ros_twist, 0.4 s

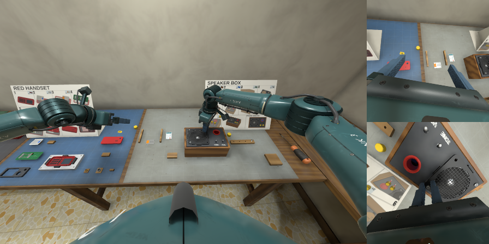R 565 -118 101, 0 1 -100, -84 54 1, 15. L 509 297 218, 68 -19 -71, -25 -97 3, 110. Base. Head 0 43. Camera 111 0 571, 73 0 -68, 0 -100 0

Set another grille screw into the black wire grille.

right_twist: {linear: {x: 0.003, y: 0.004, z: 0.012}, angular: {x: 0.01, y: -0.02, z: 1.26}}
right_gripper: {position: 0.015}
left_twist: {linear: {x: 0.000, y: 0.000, z: 0.000}, angular: {x: 0.00, y: 0.00, z: 0.00}}
left_gripper: {position: 0.110}
cmd_vel: {linear: {x: 0.000, y: 0.000}, angular: {z: 0.000}}
head: {pan: 0.00, tilt: 0.00}
